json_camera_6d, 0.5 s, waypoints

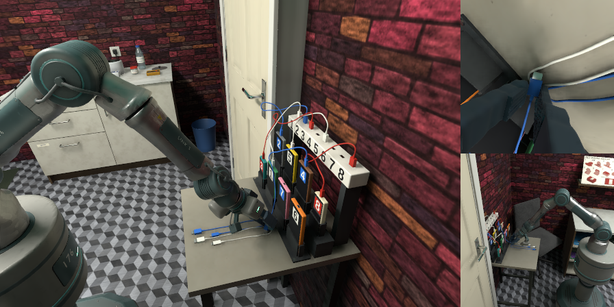R 112 209 796, 62 54 56, -63 -7 77, 14. Base. Camera 1360, -6 -85 -52
{"arm": {"position": [0.112, 0.209, 0.796], "rotation": [-0.457, 0.837, -0.299, -0.634, -0.071, 0.770], "gripper": 0.014}, "base": [0.000, 0.000, 0.000]}

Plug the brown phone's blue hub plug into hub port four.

{"arm": {"position": [0.100, 0.199, 0.787], "rotation": [-0.491, 0.805, -0.334, -0.623, -0.056, 0.780], "gripper": 0.000}, "base": [0.000, 0.000, 0.000]}
